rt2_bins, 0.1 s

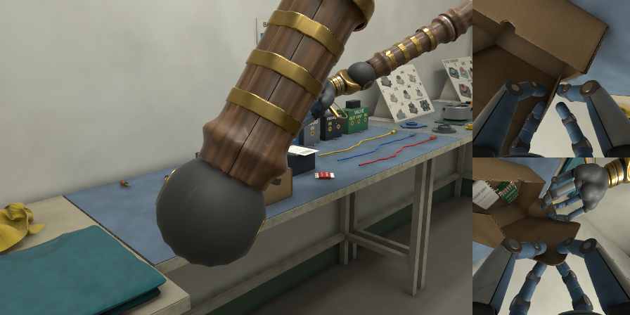R 626 -80 250, 36 89 -27, 19 21 96, 32, tips 0 -26 179, 26 0 179, 0 26 179, -26 0 178. L 642 109 142, 87 -16 -47, -41 28 -87, 31, tips 0 25 179, 25 0 179, 0 -26 179, -26 0 179. Base. Camera -164 712 436, 74 -61 -27, -65 -76 -4

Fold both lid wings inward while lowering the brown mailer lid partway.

0 129 128 128 127 123 130 220 128 132 128 124 128 127 128 125 128 131 128 128 125 129 129 133 128 124 212 128 133 128 132 128 129 127 124 129 125 128 128 128 128 128
